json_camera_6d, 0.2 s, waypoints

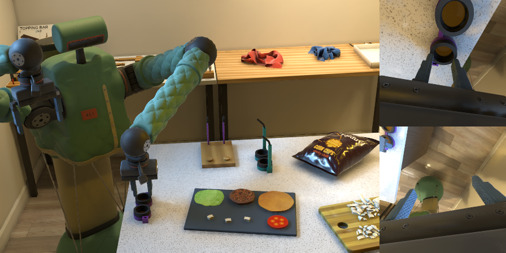R -433 -10 1457, 6 89 45, -80 31 -52, 110. L -152 210 1614, 5 79 62, -100 5 1, 37. Base. Camera 936, -6 -89 -44
{"right": {"position": [-0.433, -0.010, 1.457], "rotation": [0.601, 0.325, -0.730, -0.797, 0.309, -0.519], "gripper": 0.110}, "left": {"position": [-0.152, 0.210, 1.614], "rotation": [0.021, 0.615, -0.788, -0.999, 0.049, 0.011], "gripper": 0.037}, "base": [0.000, 0.000, 0.000]}

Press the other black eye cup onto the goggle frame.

{"right": {"position": [-0.433, -0.010, 1.457], "rotation": [0.601, 0.325, -0.730, -0.797, 0.308, -0.519], "gripper": 0.110}, "left": {"position": [-0.151, 0.213, 1.616], "rotation": [0.022, 0.619, -0.785, -0.998, 0.061, 0.020], "gripper": 0.037}, "base": [0.000, 0.000, 0.000]}
